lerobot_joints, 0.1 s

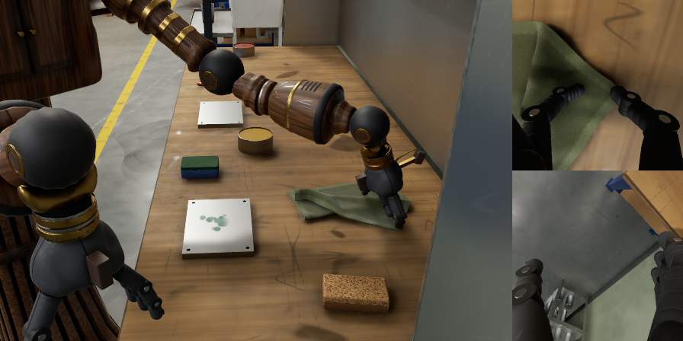R joints 53 0 61 0 -114 -90, 699 -237 181, 0 0 -100, 0 100 0, 126, tips 0 -75 145, 23 74 147, 0 74 147, -23 74 147. L joints 49 13 36 -6 -72 134, 733 449 19, 20 28 -94, 79 -61 -2, 29, tips 0 24 144, 23 -103 128, 0 -23 147, -23 -104 128. Torso joints 863. Camera 1120 -424 614, -59 66 -47, 74 67 0
{"right_j1.pos": 52.7, "right_j2.pos": 0.0, "right_j3.pos": 61.4, "right_j4.pos": 0.0, "right_j5.pos": -114.1, "right_j6.pos": -90.0, "right_grip.pos": 100, "right_thumb_x.pos": 0.0, "right_thumb_y.pos": -75.3, "right_thumb_z.pos": 145.1, "right_index_x.pos": 23.0, "right_index_y.pos": 73.6, "right_index_z.pos": 146.7, "right_middle_x.pos": 0.0, "right_middle_y.pos": 73.6, "right_middle_z.pos": 146.7, "right_ring_x.pos": -23.0, "right_ring_y.pos": 73.6, "right_ring_z.pos": 146.7, "left_j1.pos": 49.2, "left_j2.pos": 13.0, "left_j3.pos": 36.3, "left_j4.pos": -6.1, "left_j5.pos": -72.2, "left_j6.pos": 134.5, "left_grip.pos": 23, "left_thumb_x.pos": 0.0, "left_thumb_y.pos": 23.7, "left_thumb_z.pos": 144.4, "left_index_x.pos": 23.0, "left_index_y.pos": -103.3, "left_index_z.pos": 127.9, "left_middle_x.pos": 0.0, "left_middle_y.pos": -22.6, "left_middle_z.pos": 146.6, "left_ring_x.pos": -23.0, "left_ring_y.pos": -103.8, "left_ring_z.pos": 128.0, "t1.pos": 863.4}

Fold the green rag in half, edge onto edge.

{"right_j1.pos": 52.9, "right_j2.pos": -0.1, "right_j3.pos": 61.1, "right_j4.pos": -0.1, "right_j5.pos": -114.0, "right_j6.pos": -90.0, "right_grip.pos": 100, "right_thumb_x.pos": 0.0, "right_thumb_y.pos": -75.3, "right_thumb_z.pos": 145.1, "right_index_x.pos": 23.0, "right_index_y.pos": 73.6, "right_index_z.pos": 146.8, "right_middle_x.pos": 0.0, "right_middle_y.pos": 73.6, "right_middle_z.pos": 146.8, "right_ring_x.pos": -23.0, "right_ring_y.pos": 73.6, "right_ring_z.pos": 146.8, "left_j1.pos": 49.4, "left_j2.pos": 13.0, "left_j3.pos": 35.5, "left_j4.pos": -6.2, "left_j5.pos": -71.6, "left_j6.pos": 134.6, "left_grip.pos": 23, "left_thumb_x.pos": 0.0, "left_thumb_y.pos": 23.7, "left_thumb_z.pos": 145.0, "left_index_x.pos": 23.0, "left_index_y.pos": -103.3, "left_index_z.pos": 127.9, "left_middle_x.pos": 0.0, "left_middle_y.pos": -21.3, "left_middle_z.pos": 146.6, "left_ring_x.pos": -23.0, "left_ring_y.pos": -103.3, "left_ring_z.pos": 128.2, "t1.pos": 863.3}
